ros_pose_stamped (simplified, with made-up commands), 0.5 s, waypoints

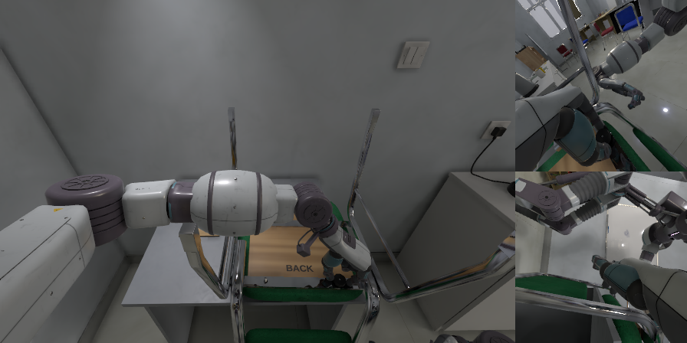R 441 -319 696, 62 69 -37, -61 72 33, 0, tips 83 118 98, 33 101 130, 7 105 137. L 530 -222 837, 0 0 -100, 27 96 0, 16, tips 21 -33 154, 23 -84 155, 8 -55 93. Base. Head 0 35. Camera 226 0 1402, 81 0 -58, 0 -100 0
right_pose: {position: {x: 0.4408, y: -0.3191, z: 0.6964}, orientation: {x: -0.196, y: 0.804, z: 0.319, w: 0.462}}
right_gripper: {position: 0.0000}
right_thumb: {thumb_x: 0.0829, thumb_y: 0.1180, thumb_z: 0.0983}
right_index: {index_x: 0.0331, index_y: 0.1011, index_z: 0.1295}
right_middle: {middle_x: 0.0072, middle_y: 0.1050, middle_z: 0.1371}
left_pose: {position: {x: 0.5305, y: -0.2216, z: 0.8373}, orientation: {x: 0.135, y: 0.991, z: 0.001, w: 0.001}}
left_gripper: {position: 0.0158}
left_thumb: {thumb_x: 0.0209, thumb_y: -0.0329, thumb_z: 0.1537}
left_index: {index_x: 0.0226, index_y: -0.0835, index_z: 0.1552}
left_middle: {middle_x: 0.0083, middle_y: -0.0546, middle_z: 0.0931}
base: {forward: 0.0000, left: 0.0000, turn_left: 0.000}
head: {pan: 0.001, tilt: 0.619}

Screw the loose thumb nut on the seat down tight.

right_pose: {position: {x: 0.4408, y: -0.3193, z: 0.6963}, orientation: {x: -0.196, y: 0.804, z: 0.319, w: 0.462}}
right_thumb: {thumb_x: 0.0837, thumb_y: 0.1180, thumb_z: 0.0986}
right_index: {index_x: 0.0335, index_y: 0.1012, index_z: 0.1299}
right_middle: {middle_x: 0.0072, middle_y: 0.1052, middle_z: 0.1371}
left_pose: {position: {x: 0.5303, y: -0.2221, z: 0.8370}, orientation: {x: 0.135, y: 0.991, z: 0.001, w: 0.001}}
left_gripper: {position: 0.0000}
left_thumb: {thumb_x: 0.0247, thumb_y: -0.0621, thumb_z: 0.1440}
left_index: {index_x: 0.0281, index_y: -0.0530, index_z: 0.1446}
left_middle: {middle_x: 0.0083, middle_y: -0.0536, middle_z: 0.0891}
base: {forward: 0.0001, left: -0.0001, turn_left: 0.000}
